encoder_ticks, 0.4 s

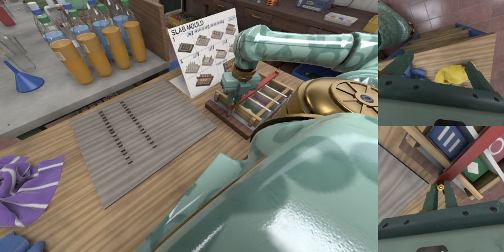R joints 102 110 -98 135 119 -106 101, 270 -451 931, -1 -1 -100, -66 -75 2, 15. L joints 83 127 -73 117 135 -107 -10, 205 578 1013, 1 0 -100, 58 82 1, 110. Torso joints 286. Base. Head -48 54. Camera 136 -55 1311, 39 -44 -81, -74 -67 0
3211,3300,936,3587,3401,838,3192,15,2988,3498,1222,3382,3583,832,1936,110,286,0,0,2048,1503,2663

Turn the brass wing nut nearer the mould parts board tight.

3243,3300,916,3586,3412,816,2980,44,2988,3499,1225,3382,3586,830,1936,110,285,0,0,2048,1503,2663
